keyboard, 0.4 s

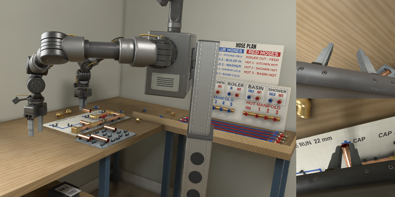R -379 486 1903, 0 100 0, 52 0 85, 20. L -459 450 1294, 0 100 0, 19 0 98, 60. Base. Camera 542, 1 20 98, 100 -7 0

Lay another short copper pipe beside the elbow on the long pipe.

R> d1 f24 x20
